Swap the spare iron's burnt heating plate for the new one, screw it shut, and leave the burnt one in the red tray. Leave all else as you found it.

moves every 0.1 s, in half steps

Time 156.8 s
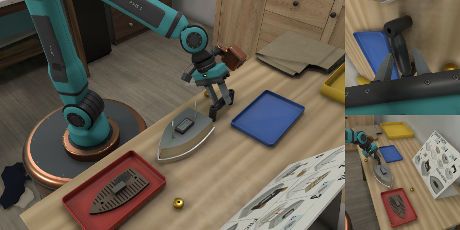C542 R541657438542584466435554553040

hold
hold
R500498500498500500473
hold
hold
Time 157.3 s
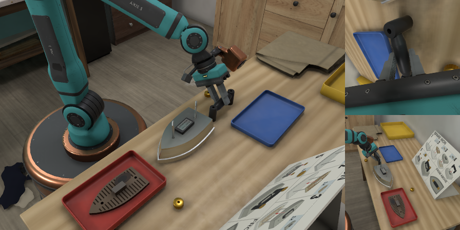C542 R541657438542584465435554553026

hold
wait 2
R498480500
R498458500
R495424497
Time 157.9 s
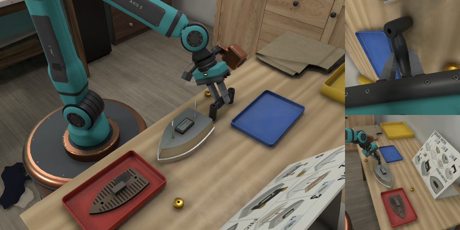C542 R541655438542584465435555553026

R491400488
R477398458
R464410426
R452426398
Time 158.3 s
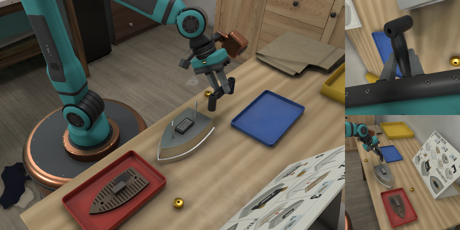C542 R538640431542584466435554553026

R444436386
R434440386
R422440394
R408438411
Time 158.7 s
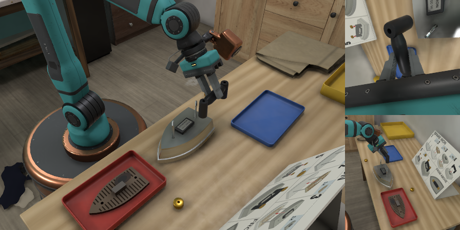C542 R528631414542584466435554553026

R395438430
R390448454
R397462474
R423490488
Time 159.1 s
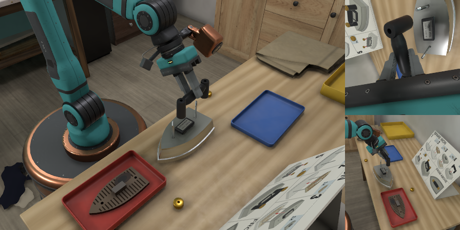C542 R513624407543584466435555553026

R454514495
R480522499
hold
hold
